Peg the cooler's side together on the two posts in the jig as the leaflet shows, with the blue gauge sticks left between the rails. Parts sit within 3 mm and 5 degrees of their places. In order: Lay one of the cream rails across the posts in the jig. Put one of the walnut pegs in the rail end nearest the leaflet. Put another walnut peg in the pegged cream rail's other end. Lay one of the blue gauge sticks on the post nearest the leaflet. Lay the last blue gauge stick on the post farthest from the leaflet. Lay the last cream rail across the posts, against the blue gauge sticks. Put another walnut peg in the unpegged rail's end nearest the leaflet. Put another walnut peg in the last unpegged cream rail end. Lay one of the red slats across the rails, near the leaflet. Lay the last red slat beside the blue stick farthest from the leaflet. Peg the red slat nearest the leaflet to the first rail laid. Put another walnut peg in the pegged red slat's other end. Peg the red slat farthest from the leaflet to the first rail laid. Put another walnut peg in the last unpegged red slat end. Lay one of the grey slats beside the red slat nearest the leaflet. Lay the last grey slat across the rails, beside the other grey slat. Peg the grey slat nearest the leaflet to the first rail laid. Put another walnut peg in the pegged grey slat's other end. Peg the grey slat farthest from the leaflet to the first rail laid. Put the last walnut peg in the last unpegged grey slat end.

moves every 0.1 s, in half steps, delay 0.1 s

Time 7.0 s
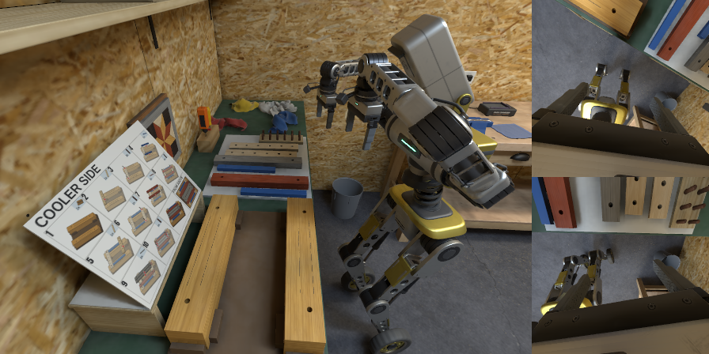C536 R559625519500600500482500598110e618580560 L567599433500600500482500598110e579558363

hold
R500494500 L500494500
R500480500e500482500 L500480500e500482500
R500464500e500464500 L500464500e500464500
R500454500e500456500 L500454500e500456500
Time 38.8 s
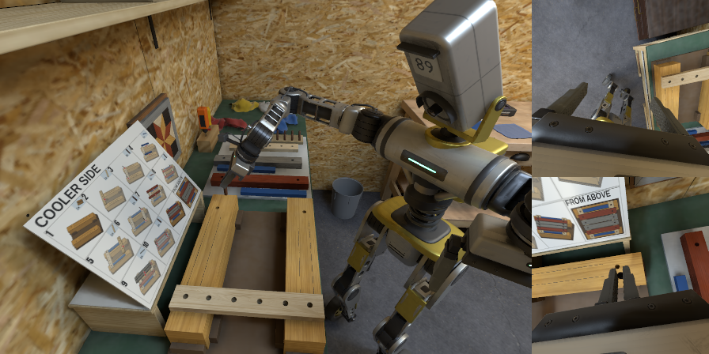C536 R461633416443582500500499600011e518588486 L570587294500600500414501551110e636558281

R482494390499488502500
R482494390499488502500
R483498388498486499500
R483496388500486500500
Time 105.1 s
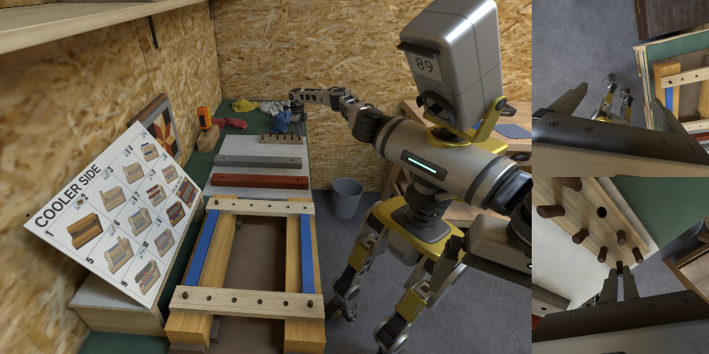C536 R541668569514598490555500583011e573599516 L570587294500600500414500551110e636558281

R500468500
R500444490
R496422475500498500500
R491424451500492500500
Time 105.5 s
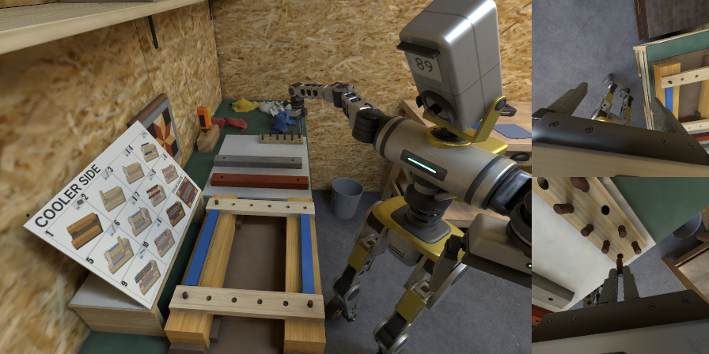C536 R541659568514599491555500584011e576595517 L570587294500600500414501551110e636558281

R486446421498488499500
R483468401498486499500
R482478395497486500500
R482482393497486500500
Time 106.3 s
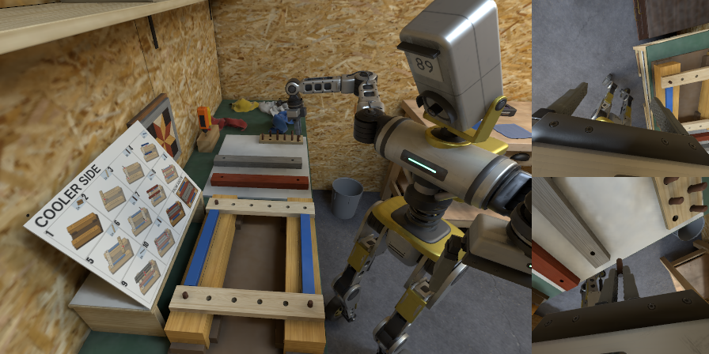C536 R534644527517598495537499593011e594583514 L570587294500600500414501551110e636558281

R484484394497486500500
R485484392497484500500
R483484391499484502500
R483486391500486500500e467506508
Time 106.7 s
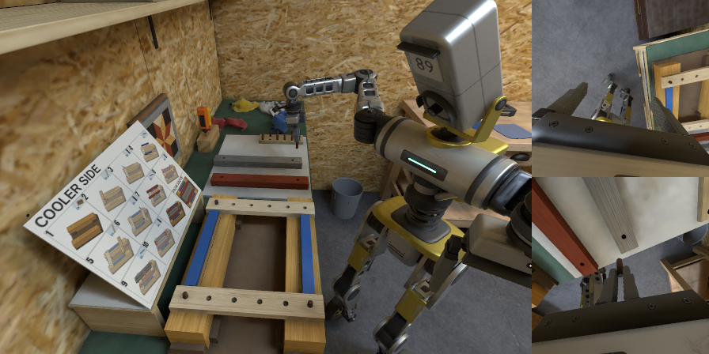C536 R530641505517599496526500597011e593581514 L570587294500600500414501551110e636558281

R485486392498486499500
R488486392498484499500
R489486393498484499500
R489486393497486500500
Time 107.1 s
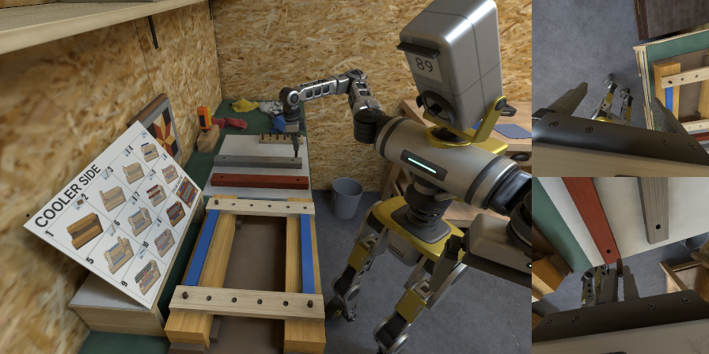C536 R527637481517598499515499599011e584581516 L570587294500600500414501551110e636558281

R489486393497486500500e411518497
R490488391498484499500
R490488391500484500500
R495490392500486500500
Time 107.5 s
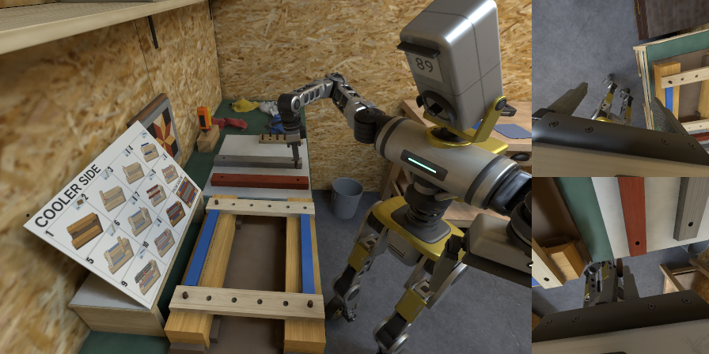C536 R525634458517598500503499600011e564584515 L570587294500600500414500551110e636558281

R496490393498486499500
R498492392497484500500
R500494391497484500500
R504496394500486500500
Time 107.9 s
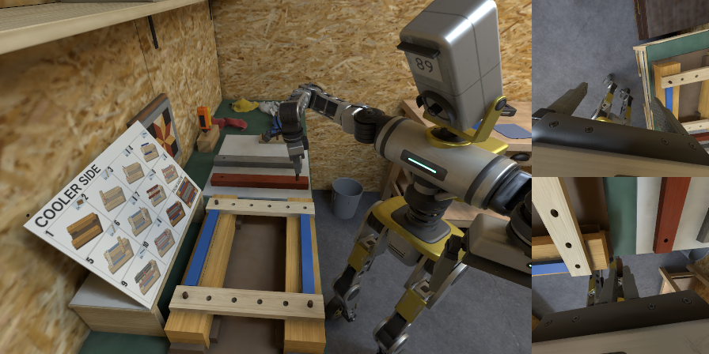C536 R524633438517598501494500600011e537590504 L570587294500600500414501551110e636558281

R506496393500486500500e402526396
R508498404500486500500
R508500429499490502500
R506500458497494500500
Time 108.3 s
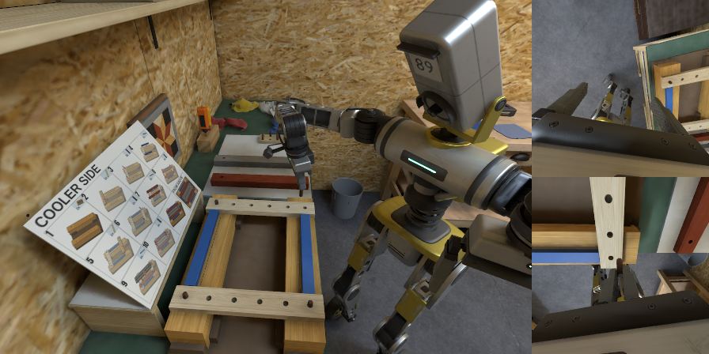C536 R525632413517598504482499598011e516596483 L570587294500600500414500551110e636558281

R503500482
hold
hold
hold
R506510502
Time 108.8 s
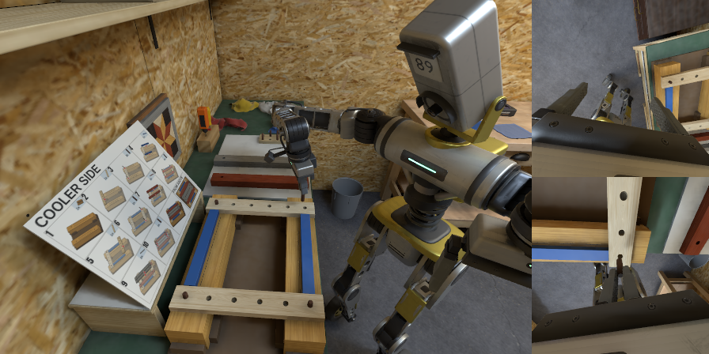C536 R526632410517599503480500598011e513597477 L570587294500600500414500551110e636558281

R512522504
R512530504
R508532503
R506532502
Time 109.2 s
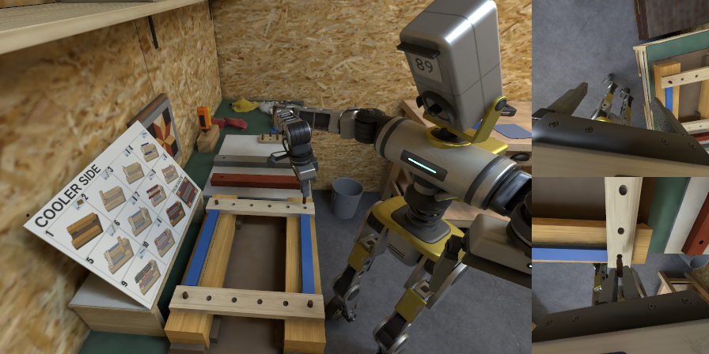C536 R528636410517599503480500598011e513599478 L570587294500600500414500551110e636558281

R502530501
R500528500
R500528500
R500528500
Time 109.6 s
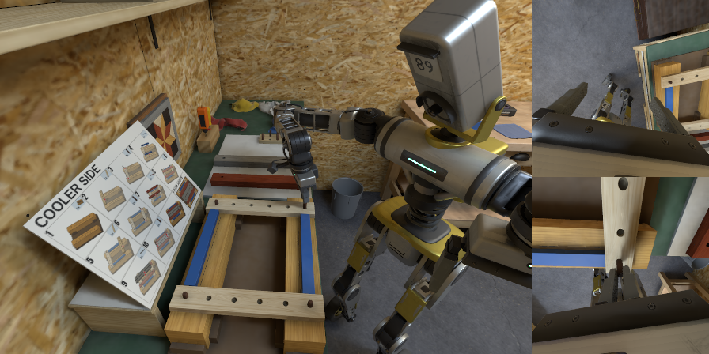C536 R528643410517598503480500598011e514601479 L570587294500600500414500551110e636558281

R500526500
R500520500
R500516500
hold
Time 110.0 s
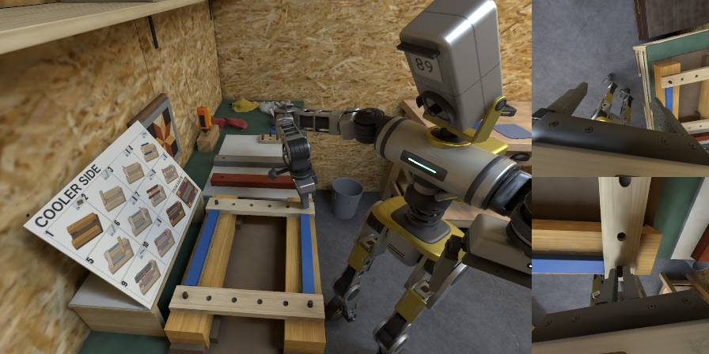C536 R528648410517599503480500598011e515603480 L570587294500600500414500551110e636558281

R500502500
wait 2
R500502500500500500540
R500502500500500500540
R500502500500500500540
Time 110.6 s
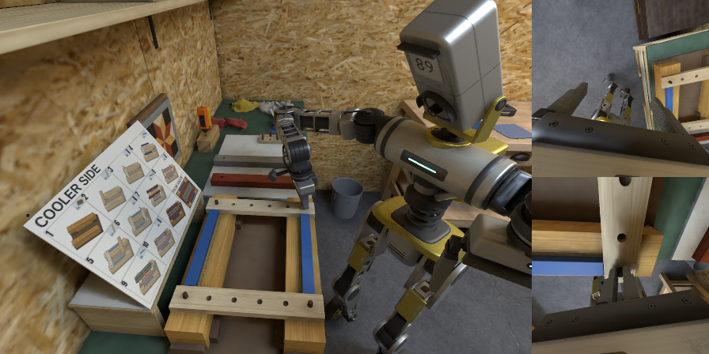C536 R528649410517599503480500598011e515603480 L570587294500600500414500551110e636558281

R500500500500500500526
R500498500
hold
R498488499
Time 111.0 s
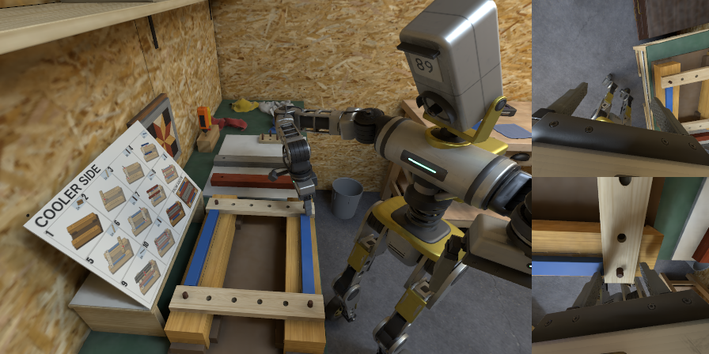C536 R528649410517598503480500598067e515603480 L570587294500600500414500551110e636558281

R500468500
R494452518500502500500
R483450550500506500500
R475466578501510498500
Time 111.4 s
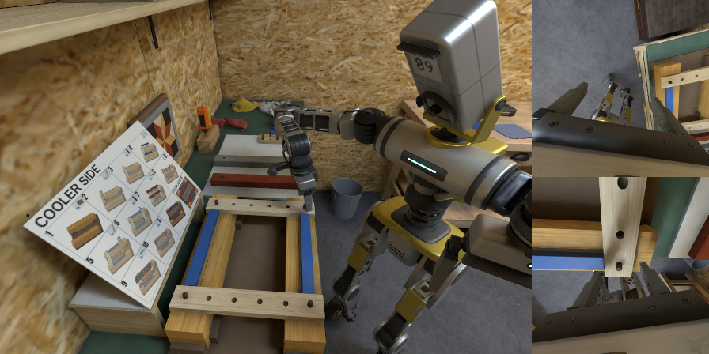C536 R528643412517599503481500598067e515601481 L570587294500600500414500551110e636558281

R470496595501510498500
R468520598500510500500
R467530600500512500500
R468534601502512501500
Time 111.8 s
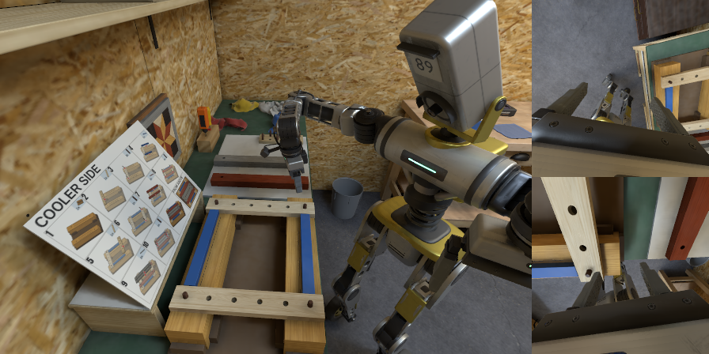C536 R522641431517598502488500599067e530594499 L570587294500600500414500551110e636558281

R467538600502512501500
R468542598500512500500
R469544596500512500500e558478525
R468544595502510501500
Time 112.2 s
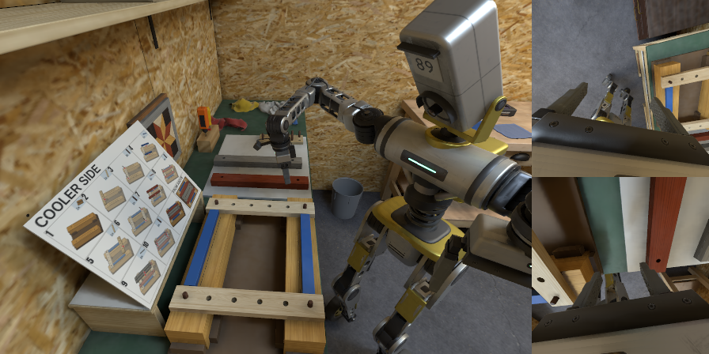C536 R515649452518598500498501600067e548585510 L570587294500600500414500551110e636558281

R469544594502510501500
R474540583502510501500
R478530563502508501500
R486518539
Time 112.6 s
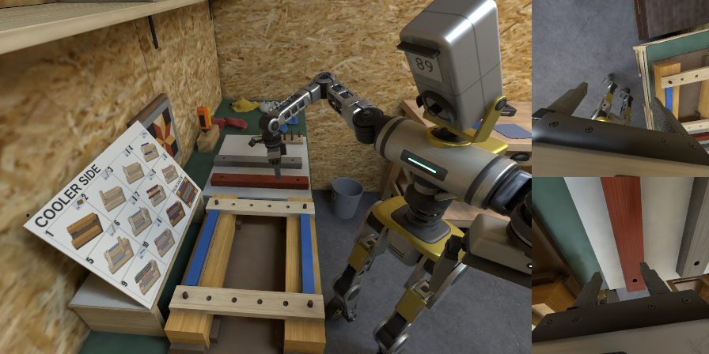C536 R509658472517598499505500600067e555582512 L570587294500600500414500551110e636558281

R495508516500502500500
hold
hold
hold
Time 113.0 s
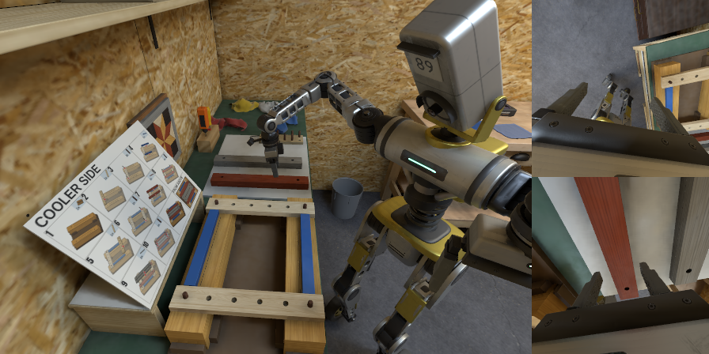C536 R507661477517598499507500600067e556582512 L570587294500600500414500551110e636558281

hold
hold
R500500497
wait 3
R476504502501500506500
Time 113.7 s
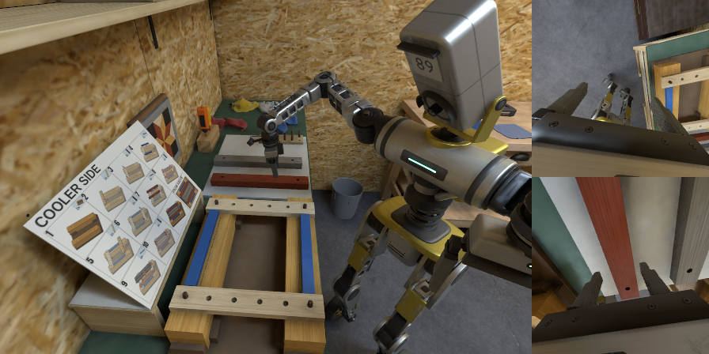C536 R507661477517598499507500600067e556582512 L570587294500600500414500551110e636558281

R448510504502500514500
R422518505502500521500
R414528506502500524500
R439538505500500517500
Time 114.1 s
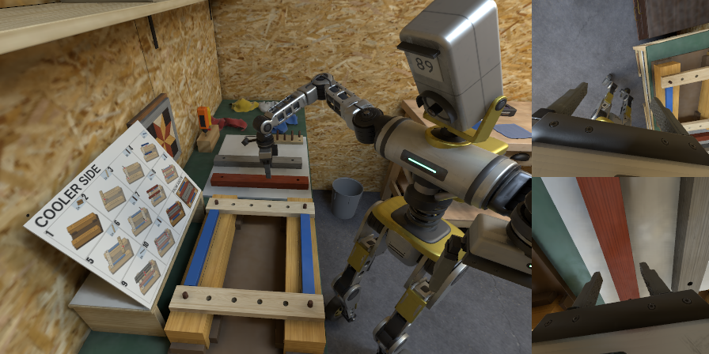C536 R497663477508600500507500600067e552584511 L570587294500600500414500551110e636558281

R473542503500500510500
R492540501
R498534499
R500520500500500500500
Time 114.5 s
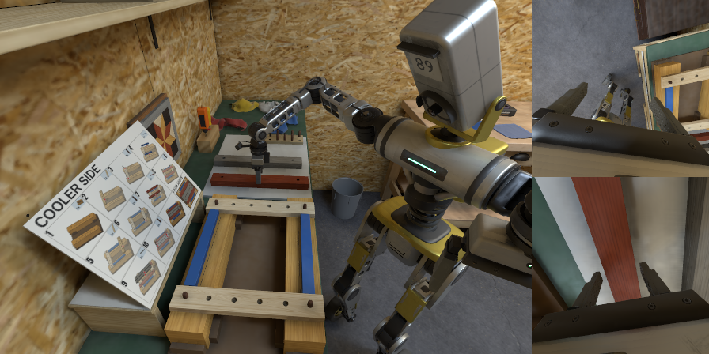C536 R489670478500600500507500600067e547587509 L570587294500600500414500551110e636558281

hold
hold
hold
R500500500500500500473
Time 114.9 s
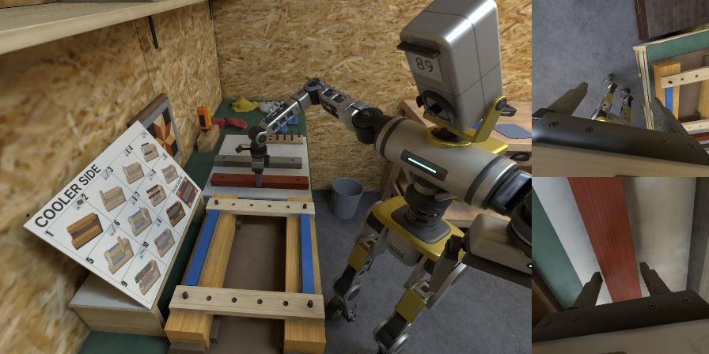C536 R489674478500600500507500600067e546587509 L570587294500600500414500551110e636558281

hold
hold
hold
R500488500
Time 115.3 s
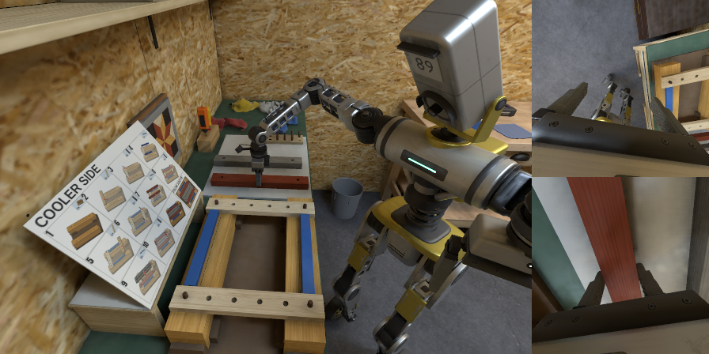C536 R489674478500600500507500600054e546587509 L570587294500600500414500551110e636558281

R500468500
R505444494500498500500
R513422479500492500500
R522416459500486500500e521494508
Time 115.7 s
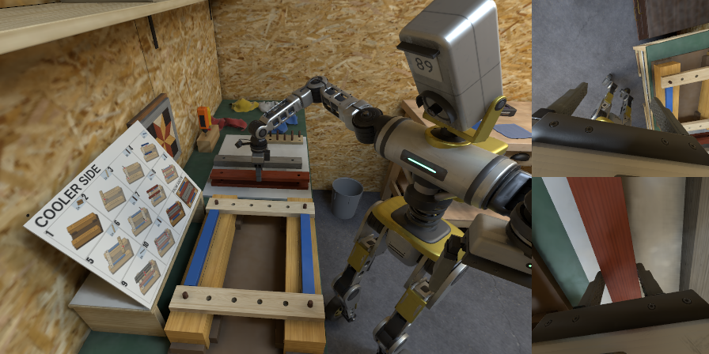C536 R489665477500600500506500600054e548586510 L570587294500600500414500551110e636558281

R532426439500478500500e509504504
R534438423500472500500
R530444415500468500500
R522450412500466497500
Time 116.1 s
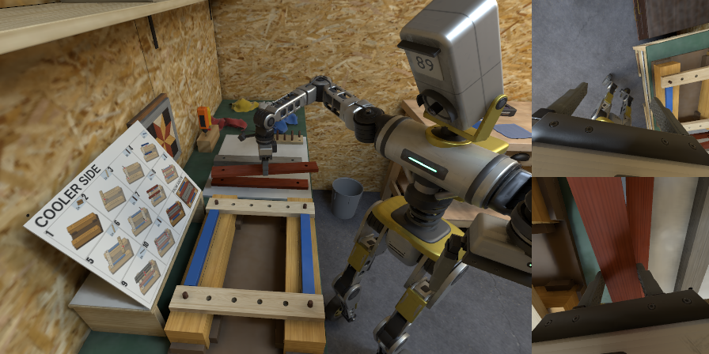C536 R495651465499600500491500600054e550585511 L570587294500600500414500551110e636557281

R513454411500466497500
R506460410500464500500
R498468412500464500500
R489474413500464500500
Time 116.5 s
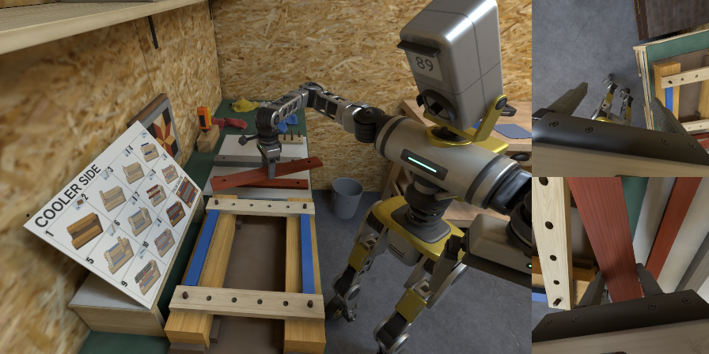C536 R498641446500600501466500594054e539589505 L570587294501600500414501551110e636558281

R484478414500464500500
R480482416500464500500
R476484418497464500500
R473488418497464500500
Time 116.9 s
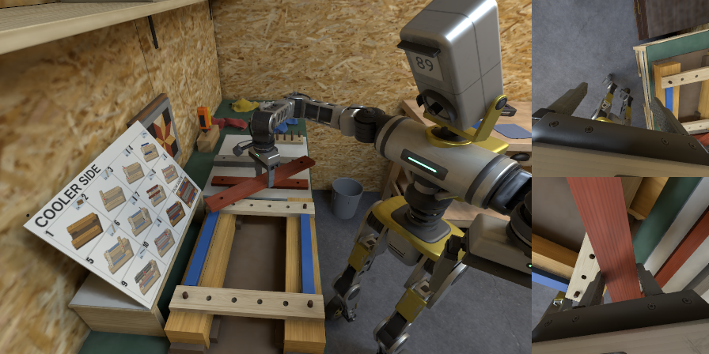C536 R494636425500600501439500579054e523595492 L570587294500600500414501551110e636558281

R467492419500464500500
R465494420500464500500
R462498420499464502500
R458500422499464502500
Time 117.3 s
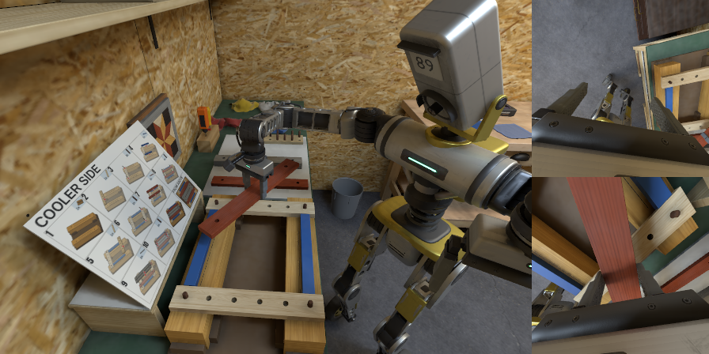C536 R487634408501600500420501559054e512598475 L570587294500600500414501551110e636557281

R455502423499464502500
R453504421499466502500
R451506422499466502500
R450506423499464502500
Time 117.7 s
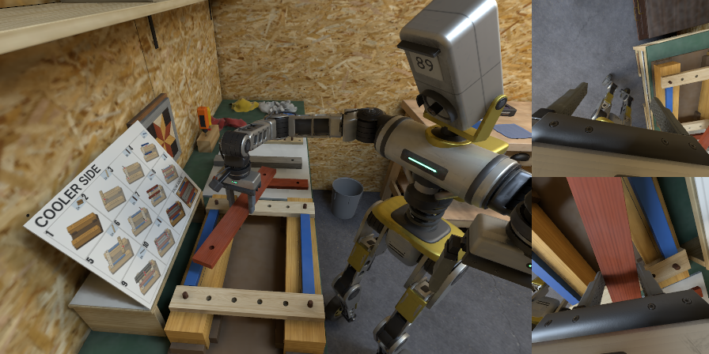C536 R477635391501600500407501536054e506599457 L570587294500600500414501551110e636557281

R448506425499464502500
R454508434500470503500
R464506451500478503500
R477502471499486502500
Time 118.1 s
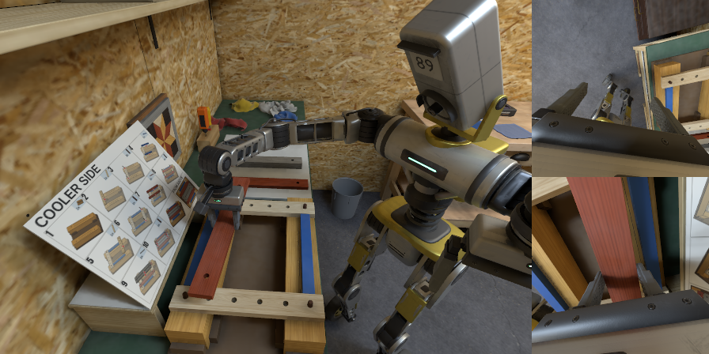C536 R467637376501600501401501512054e504597437 L570587294500600500414501551110e636557281

hold
hold
R499500502
hold
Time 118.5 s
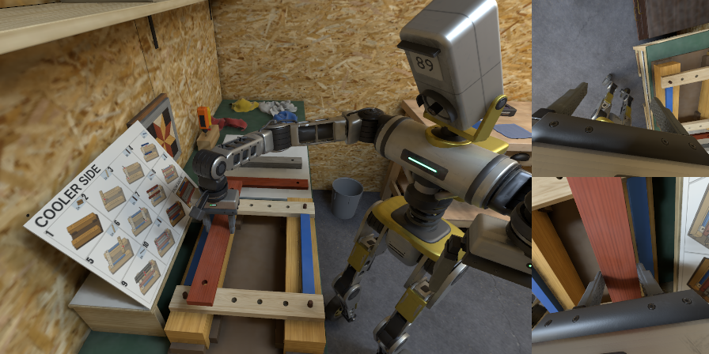C536 R465637374500600500400500508054e505596432 L570587294500600500414500551110e636558281

R500512500
R500532500e499508504
R499544502
R499542502
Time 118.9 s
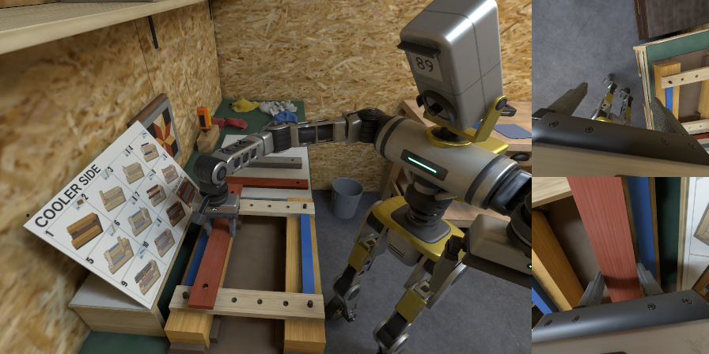C536 R465642374500600500400500508054e505597433 L570587294500600500414500551110e636558281

R500536500
R500532500
R500520500
R500510500
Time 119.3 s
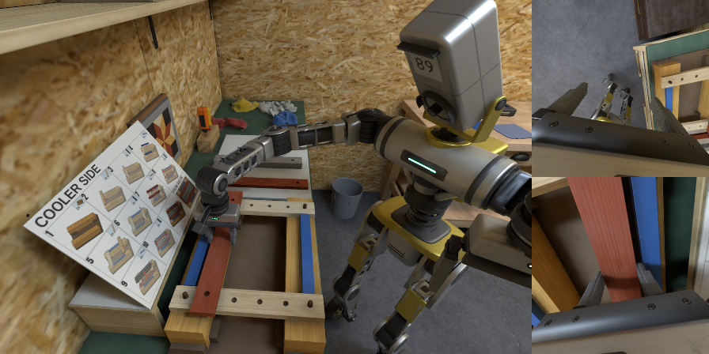C536 R465649374500600500400500508054e505601433 L570587294500600500414500551110e636558281

hold
hold
hold
R500500500
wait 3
R500500500500500500513
hold
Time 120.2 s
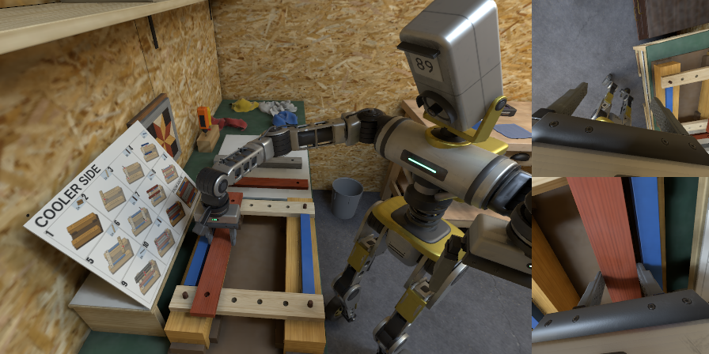C536 R465649374500600500400500508054e505601433 L570587294500600500414500551110e636558281

hold
hold
R500492500
R500474500
R505456511500504500500
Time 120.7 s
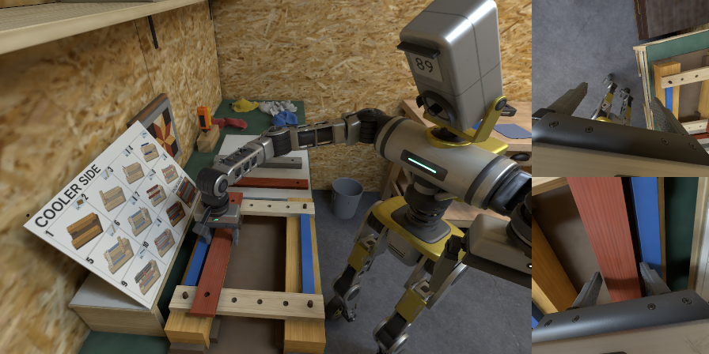C536 R465649374500600500400500508067e505601433 L570587294500600500414500551110e636558281

R516450536503514500500
R524456562503526500500
R529476578503534500500
R532496585504536498500
